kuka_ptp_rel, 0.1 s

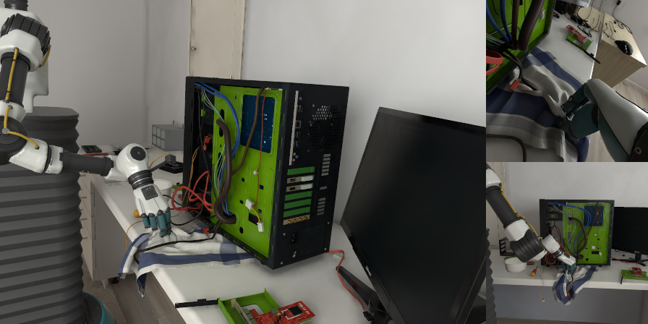R joints -21 37 100 -5 -72 111, 309 -515 773, 24 1 -97, 1 -100 -1, 0, tips 16 30 124, 23 45 124, 5 45 124, -10 43 56, -22 42 51. Torso joints 383. Camera -17 -1414 1188, 52 83 -21, 85 -52 6

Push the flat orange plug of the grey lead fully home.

PTP_REL {A1 0.46, A2 -0.50, A3 -0.43, A4 -0.92, A5 1.22, A6 0.76}
GRIP(0.0)
